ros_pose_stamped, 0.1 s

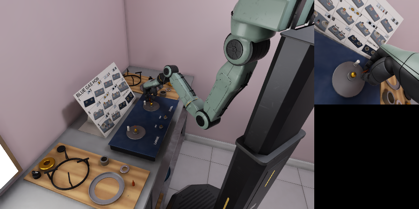R 606 74 88, 2 2 -100, 88 48 3, 1, tips 20 41 148, 22 67 150, 8 54 78, -13 50 70. Base. Camera -322 630 865, 66 -44 -61, -54 -84 1
pose: {position: {x: 0.6059, y: 0.0742, z: 0.0878}, orientation: {x: 0.509, y: 0.861, z: 0.013, w: 0.006}}
gripper: {position: 0.0007}
thumb: {thumb_x: 0.0202, thumb_y: 0.0406, thumb_z: 0.1483}
index: {index_x: 0.0222, index_y: 0.0672, index_z: 0.1498}
middle: {middle_x: 0.0085, middle_y: 0.0536, middle_z: 0.0785}
ring: {ring_x: -0.0134, ring_y: 0.0503, ring_z: 0.0697}
base: {forward: 0.0000, left: 0.0000, turn_left: 0.000}

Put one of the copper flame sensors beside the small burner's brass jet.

pose: {position: {x: 0.6056, y: 0.0742, z: 0.0879}, orientation: {x: 0.509, y: 0.861, z: 0.013, w: 0.006}}
gripper: {position: 0.0000}
thumb: {thumb_x: 0.0197, thumb_y: 0.0421, thumb_z: 0.1478}
index: {index_x: 0.0222, index_y: 0.0652, index_z: 0.1493}
middle: {middle_x: 0.0085, middle_y: 0.0536, middle_z: 0.0782}
ring: {ring_x: -0.0135, ring_y: 0.0507, ring_z: 0.0694}
